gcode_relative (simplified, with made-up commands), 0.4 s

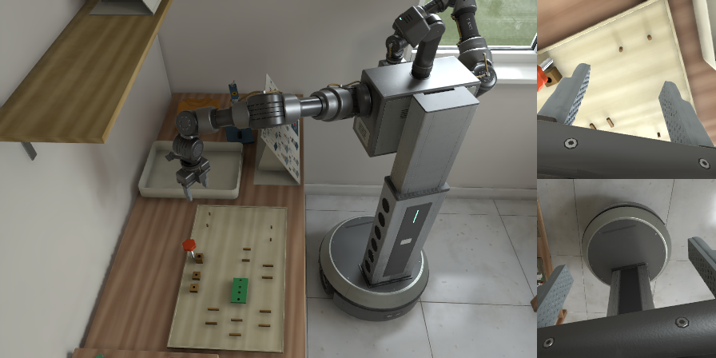R 378 -87 995, 0 0 -100, 0 -100 0, 110. L -36 810 994, 1 1 -100, 62 -79 0, 67. Base. Camera -1020 764 2063, 67 -14 -73, -23 -97 -2

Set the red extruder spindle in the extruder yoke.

T2 G91 G1 X-81.5 Y32.4 Z-35.3 A-0.3 B-0.3 C16.9 S66.7
